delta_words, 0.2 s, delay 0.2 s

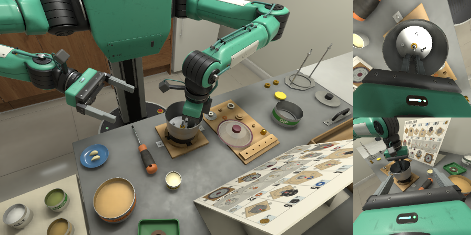R -128 367 383, 94 26 -23, -23 0 -97, 110. L 75 476 406, 0 100 0, 29 0 96, 15. Base. Camera 550, 4 74 67, 100 -6 0

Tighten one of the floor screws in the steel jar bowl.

R right 0 L right 3 down 11 near 1 ccw 17
